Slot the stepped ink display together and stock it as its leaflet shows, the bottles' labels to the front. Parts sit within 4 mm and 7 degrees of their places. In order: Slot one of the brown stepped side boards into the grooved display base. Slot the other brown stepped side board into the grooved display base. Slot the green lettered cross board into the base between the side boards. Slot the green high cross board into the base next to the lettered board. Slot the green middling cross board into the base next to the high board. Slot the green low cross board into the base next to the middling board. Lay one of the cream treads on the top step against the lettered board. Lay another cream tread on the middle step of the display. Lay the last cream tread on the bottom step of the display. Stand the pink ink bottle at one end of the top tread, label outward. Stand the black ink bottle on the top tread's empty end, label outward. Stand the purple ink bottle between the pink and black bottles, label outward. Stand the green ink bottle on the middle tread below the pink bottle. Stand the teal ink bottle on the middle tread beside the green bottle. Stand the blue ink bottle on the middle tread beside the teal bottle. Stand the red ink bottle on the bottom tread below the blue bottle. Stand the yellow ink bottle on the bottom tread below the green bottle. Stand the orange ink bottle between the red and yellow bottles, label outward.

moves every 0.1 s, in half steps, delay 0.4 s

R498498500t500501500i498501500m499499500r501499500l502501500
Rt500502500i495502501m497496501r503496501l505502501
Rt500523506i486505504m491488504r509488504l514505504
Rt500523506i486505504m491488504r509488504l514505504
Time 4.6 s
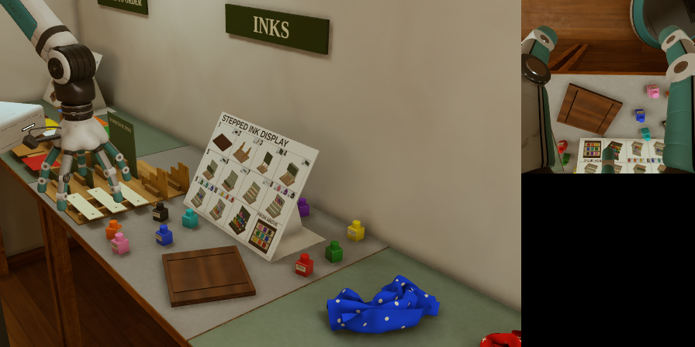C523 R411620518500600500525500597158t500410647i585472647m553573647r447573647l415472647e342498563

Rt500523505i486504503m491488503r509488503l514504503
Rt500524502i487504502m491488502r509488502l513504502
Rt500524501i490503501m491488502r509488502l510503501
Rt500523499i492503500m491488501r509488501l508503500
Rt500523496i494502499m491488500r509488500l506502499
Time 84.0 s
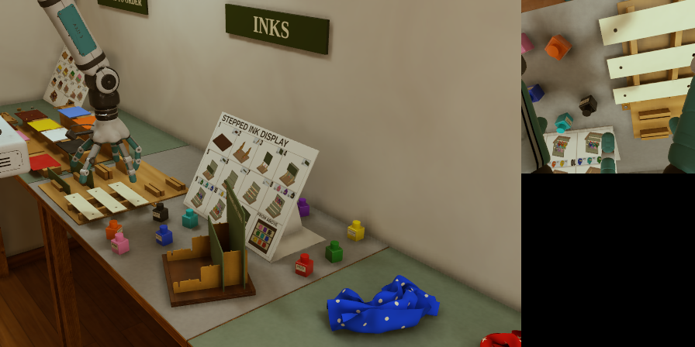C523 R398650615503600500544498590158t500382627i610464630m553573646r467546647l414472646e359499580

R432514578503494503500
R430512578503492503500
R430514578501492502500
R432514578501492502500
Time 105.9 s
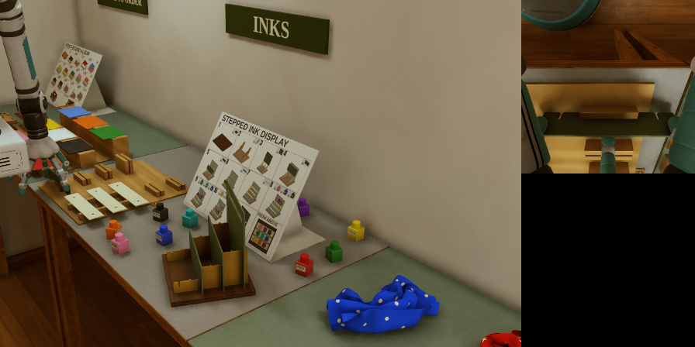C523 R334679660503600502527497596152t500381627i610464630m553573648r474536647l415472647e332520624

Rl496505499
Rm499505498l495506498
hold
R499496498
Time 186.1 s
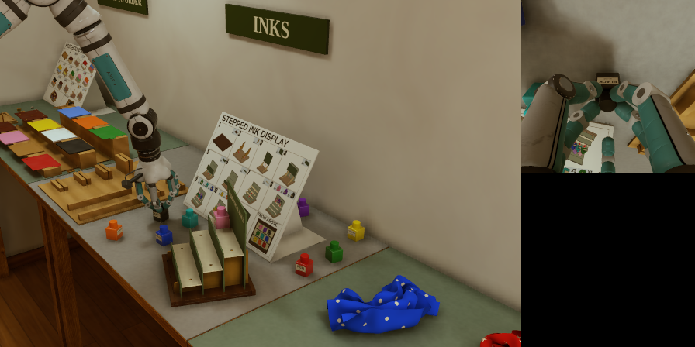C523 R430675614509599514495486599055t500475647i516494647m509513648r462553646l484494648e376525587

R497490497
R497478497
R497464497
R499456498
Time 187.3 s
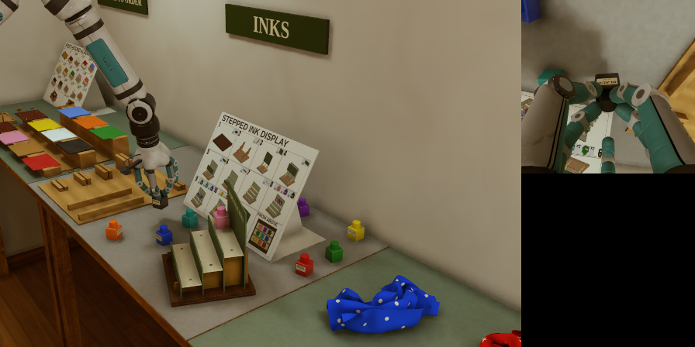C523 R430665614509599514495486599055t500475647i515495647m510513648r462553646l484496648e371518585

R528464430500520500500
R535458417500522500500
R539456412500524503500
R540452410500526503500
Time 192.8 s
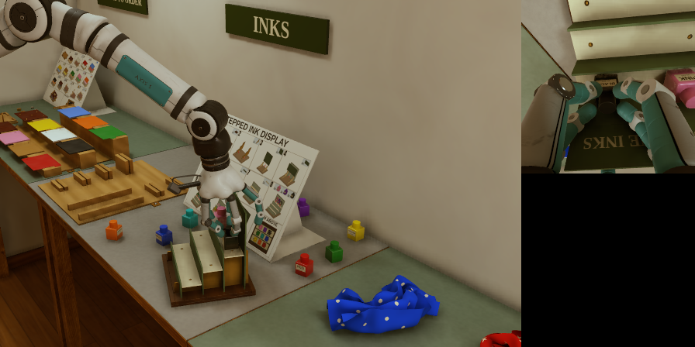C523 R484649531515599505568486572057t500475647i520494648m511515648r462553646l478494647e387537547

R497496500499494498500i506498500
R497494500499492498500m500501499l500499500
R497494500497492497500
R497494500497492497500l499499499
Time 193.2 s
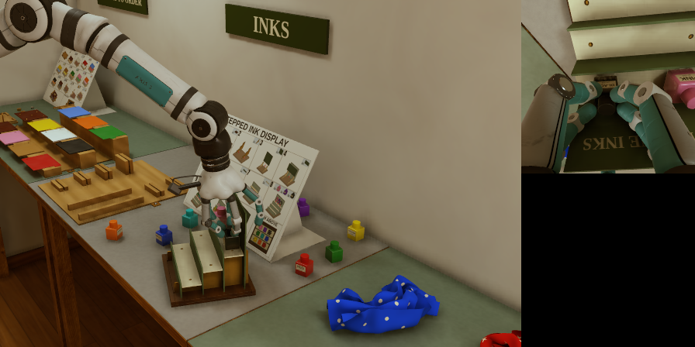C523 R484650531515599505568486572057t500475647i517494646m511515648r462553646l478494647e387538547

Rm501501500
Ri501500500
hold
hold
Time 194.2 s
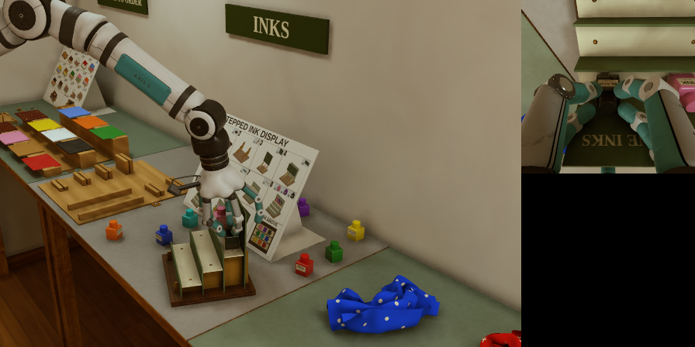C523 R484649531517598504562486577057t500475647i522493647m511516647r462553646l478493646e387536547

Rm495494496l507501499
Rm493494496l509503497
Rm492493495l511504494
Rm490493494l510505494
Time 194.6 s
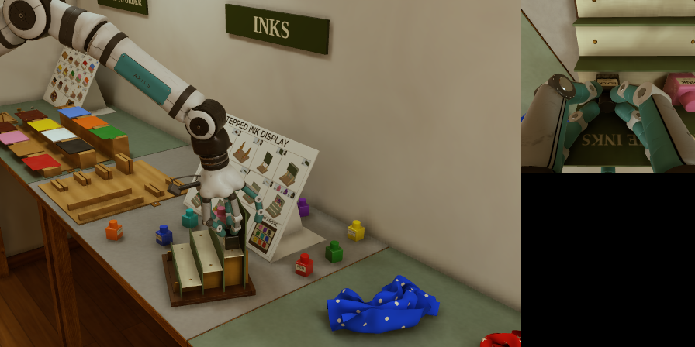C523 R484649531517598504562486577055t500475647i516495647m510513648r462553646l483495648e387536547

hold
hold
R496488501
R494480502
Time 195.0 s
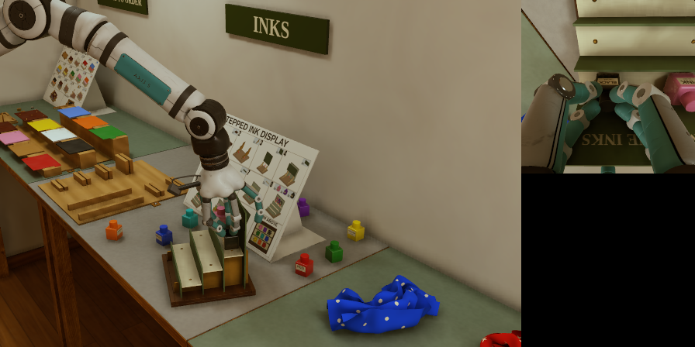C523 R484649531517598504562486577055t500475647i516495647m510512647r462553646l485494649e387536547

hold
R496494501
hold
R497496500
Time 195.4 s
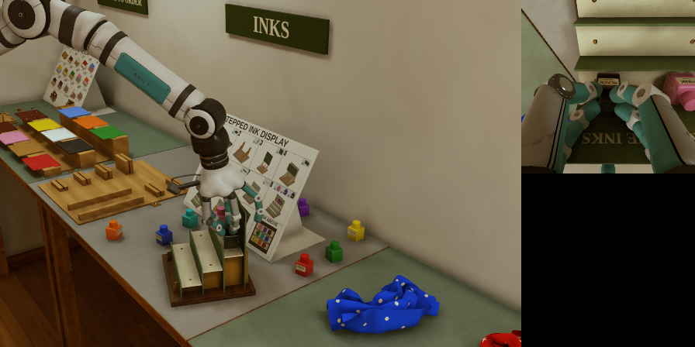C523 R484648531517598504562486577054t500475647i516495647m509512647r462553646l484494648e386536547

hold
R496500501501496502500
R496504501500490503500
R500508500500492503500
R501510502
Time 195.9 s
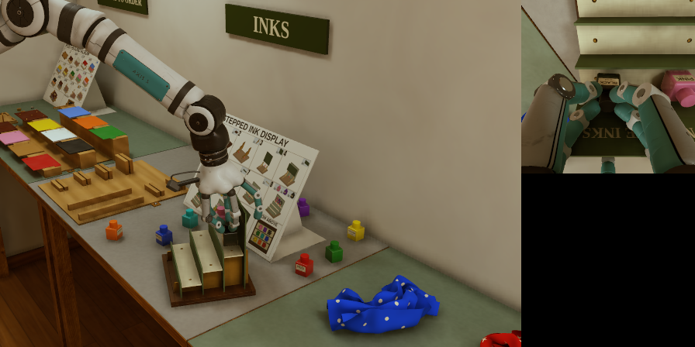C523 R483647531517598504562486577054t500475647i516495647m509512647r462553646l484494648e386535547

R498506501
hold
hold
Ri506498500m504505500l497499500
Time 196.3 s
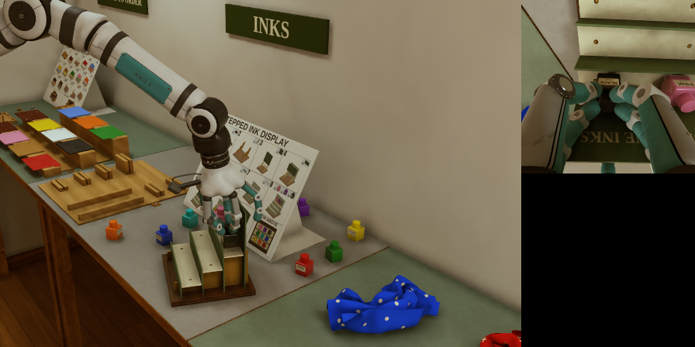C523 R484648531515599505559487580054t500475647i516495647m509512647r462553646l484494648e387537547

Rl496498500
Ri506498500m504505500l494498500
R497498500m504505500l497499500
Ri502499500m502504500l499501499
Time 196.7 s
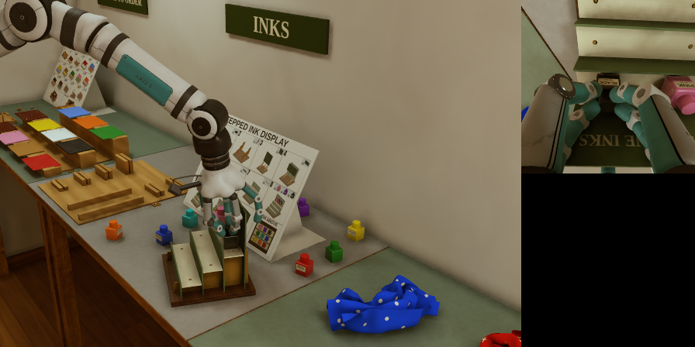C523 R484649531515599505559487580054t500475647i516495647m509512647r462553646l485493648e387537547

Rm501502500l501502499
hold
hold
hold
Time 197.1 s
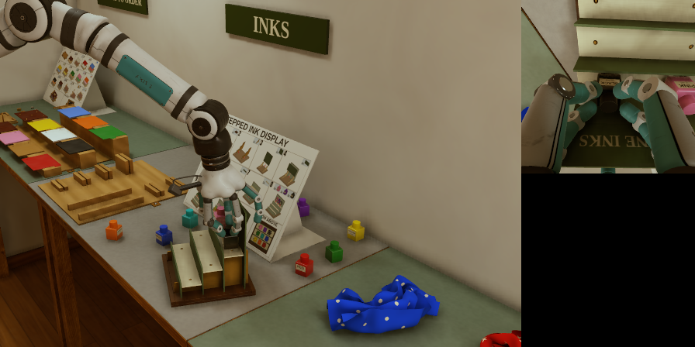C523 R484649531515599505559487580059t500475647i522493647m514518647r462553646l480492648e387537547

R496488501
R494474499
R492454499
R489440499
R489436499
R490440498
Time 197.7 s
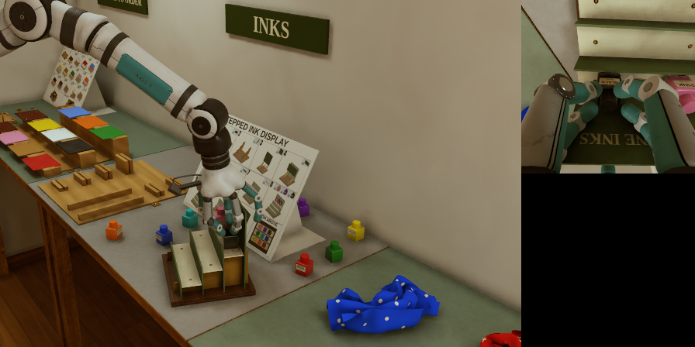C523 R483648531515599505559487580060t500475647i523492647m515520647r462553646l481494647e387537547

R493454498
R494470499
R496484501
hold
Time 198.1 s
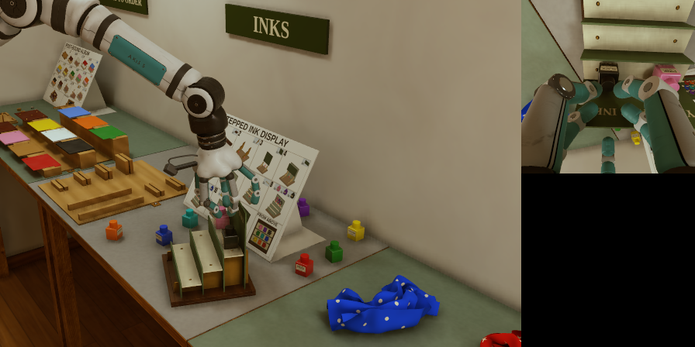C523 R482636531515599505559487580060t500475647i523492647m515520647r462553646l481494647e383531548

hold
hold
Rm496495500r508489500l496499499
Rm492490494r505493502
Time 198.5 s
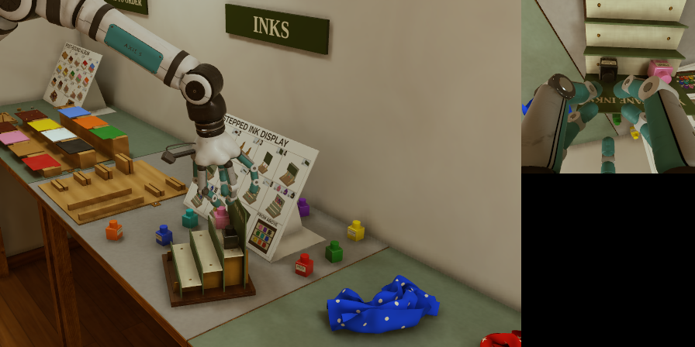C523 R481630531515599505559487580060t500475647i523492647m515520647r462553646l481494647e381528548

Rm492490494r504494502
Rm492490493r504494502
Rm493490492r505493501
Rm493490492r506492501
Rm494491491r506492500
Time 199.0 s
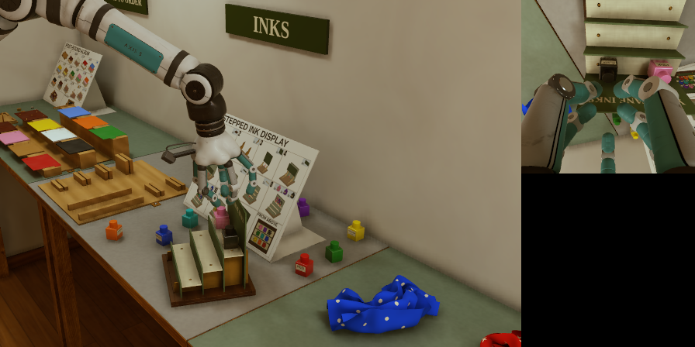C523 R481630531515599505559487580051t500475647i523492647m511515646r466546647l479493646e381528548

Rm494491491r506492500
Rm494492490r506492499
Rm494492490r506492499
Rm495493490r506492499
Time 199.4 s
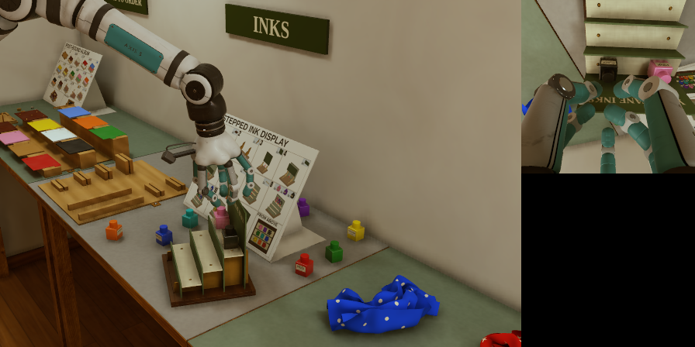C523 R481630531515599505559487580033t500475647i523492647m501501635r472539649l477492646e381528548

Rm495493489r506492499
R497498503m495494489r506492498
R493496514m496494489r504494499
R487494531m497496490
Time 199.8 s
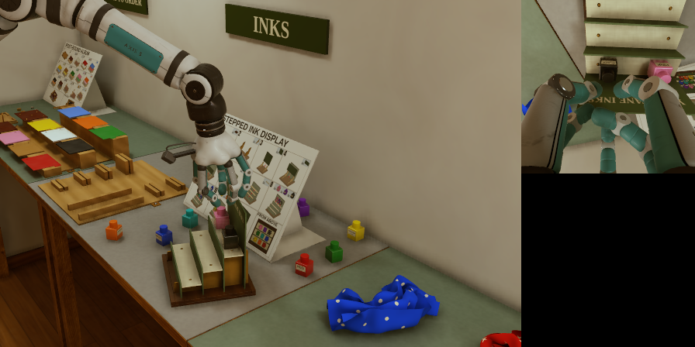C523 R481630531515599505559487580031t500475647i523492647m494491623r479529648l477492646e381528548

R477488557m498497492
R469486579m499499493
R464484592502498499500m500499494
R463484597503498500500m500500495
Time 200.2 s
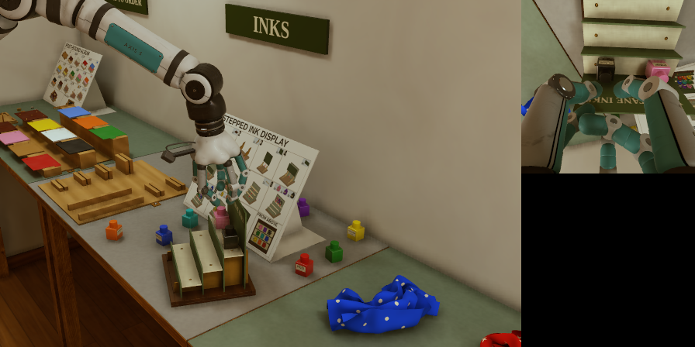C523 R481630533515599505559487580031t500475647i523492647m488484610r485521647l477492646e380527548

R463484600m500500495
R463484603m500500495
R461484601m500501495
R463484600503500500500m500501496
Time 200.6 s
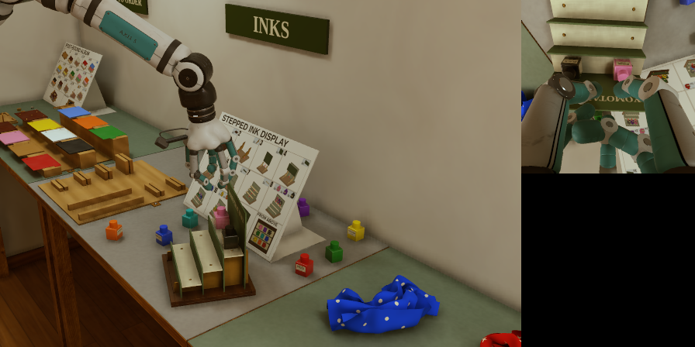C523 R474628550515599506558486580031t500475647i523492647m487482601r485520647l477492646e376520555

R463486600
R463486600
R463484600
R462484598503500500500
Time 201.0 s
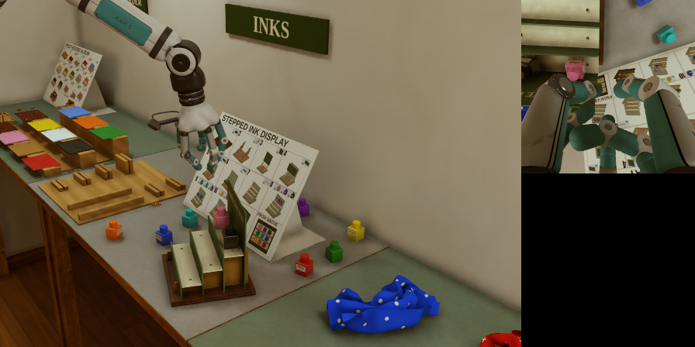C523 R467625572515599506558486580031t500475647i523492647m487483595r486520647l477492646e369513564

R462484598
R463484600
R463484600501500502500
R463486597
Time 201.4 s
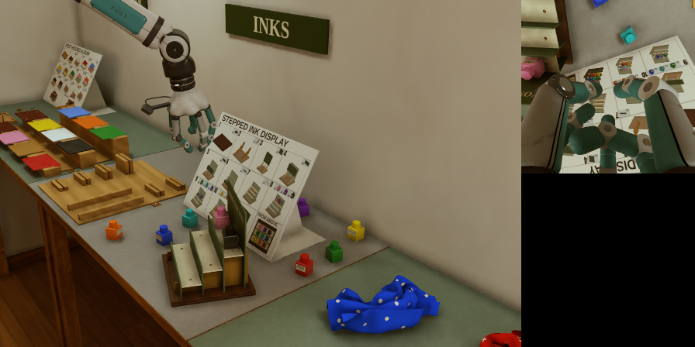C523 R459622594515599507558486580031t500475647i523492647m487483594r486520647l477492646e363509572

R464486599503500500500
R464484599
R463484597503500500500
R463486597
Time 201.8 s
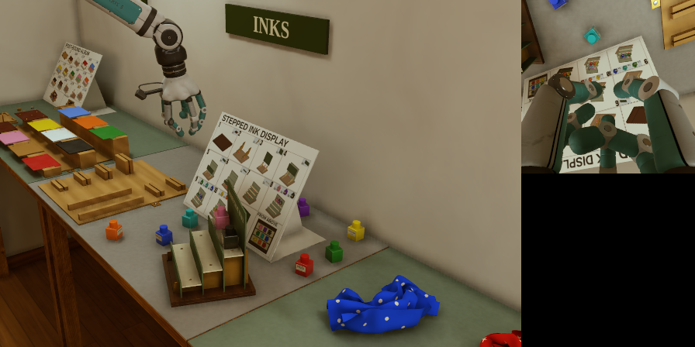C523 R451619616514599508558485580031t500475647i523492647m487483594r486520647l477492646e358507580

R464486599
R464484599503500500500
R463484597
R463484597
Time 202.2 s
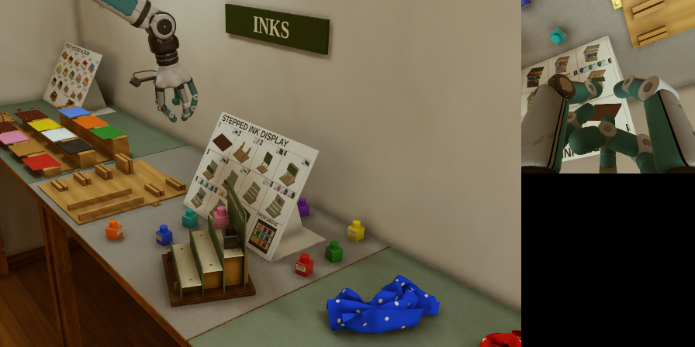C523 R443616638515599509559484580031t500475647i523492647m487483594r486520647l477492646e355507587

R467486592503498500500
R469488582
R476490559
R486492537
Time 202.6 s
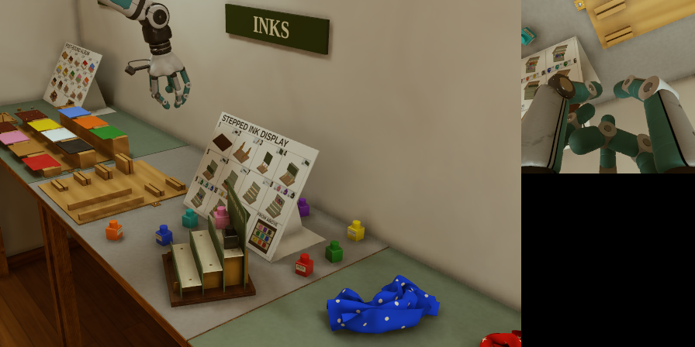C523 R435613661515599509559484579031t500475647i523492647m487483594r486520647l477492646e353509595

R494494515501500502500
hold
hold
hold
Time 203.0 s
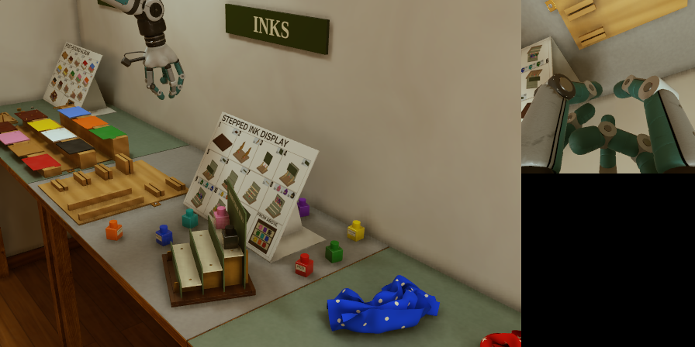C523 R429611676514598510558483580031t500475647i523492647m487483594r486520647l477492646e352512603

hold
hold
R501498494
R502498493
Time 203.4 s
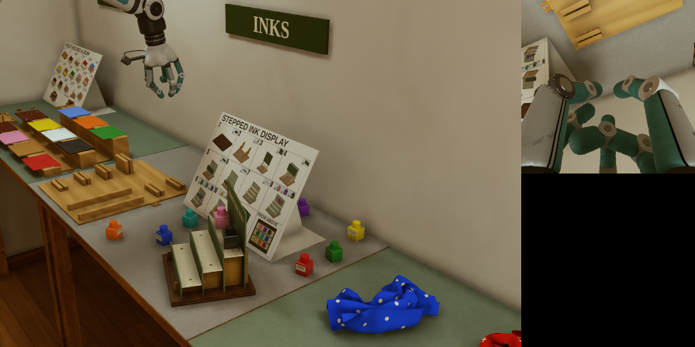C523 R429611678514599510558484580031t500475647i523492647m487483594r486520647l477492646e352513604

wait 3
B501499500
B507493500
B515484500
B523474500
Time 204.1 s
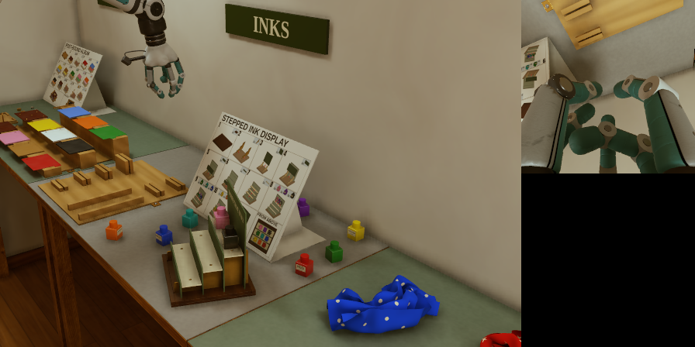C523 R429611678514599510558484580031t500475647i523492647m487483594r486520647l477492646e352513604

B531466500
B537460500
B540456500
B542453500
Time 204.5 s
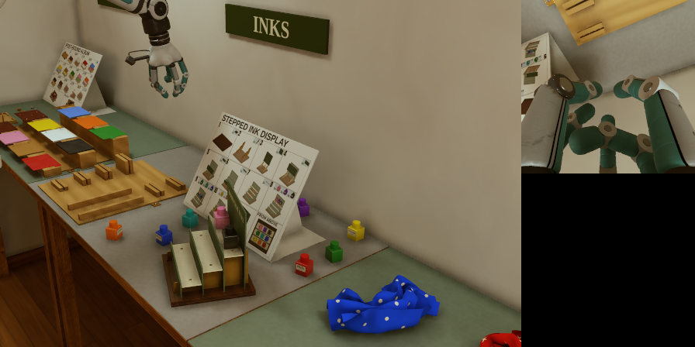C523 R434610677514598510558483580031t500475647i523492647m487483594r486520647l477492646e357513603

B542453501
B540456501
B536460500
B531466500
